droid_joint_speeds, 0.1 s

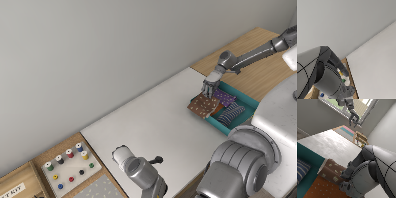R joints 54 71 -93 91 -23 46 70, 504 -249 900, -9 28 -96, 0 96 28, 0, tips 16 35 134, 25 49 134, 7 51 135, -11 52 132. L joints -21 73 -21 143 -2 -53 72, 430 369 966, 26 -1 -97, -97 0 -26, 14, tips 15 -30 134, 17 -72 135, 7 -47 80, -11 -43 71. Torso joints 797. Base. Camera -22 549 1783, 58 -41 -70, -62 -79 -5

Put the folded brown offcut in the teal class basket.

[-0.13, 0.00, 0.06, -0.15, 0.12, 0.15, -0.19, 1.00, 0.000, 0.000, 0.000, 0.001, -0.019, -0.005, 0.000, 0.000, 0.000, 0.000, 0.000, 0.000, 0.00, 0.00, 0.00, 0.00, 0.00, 0.00, 0.00, 0.87, 0.000, 0.000, 0.000, 0.000, 0.000, 0.000, 0.000, 0.000, 0.000, 0.000, 0.000, 0.000, 0.000, 0.000, 0.000, 0.00]
